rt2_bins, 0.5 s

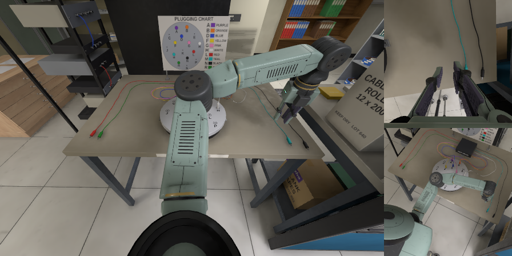R 622 -421 932, 13 -5 -99, -30 -95 1, 24. Base. Camera 237 -10 1303, 70 -9 -71, -12 -99 0

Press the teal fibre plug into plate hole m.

0 104 87 106 143 172 143 204 128 128 128
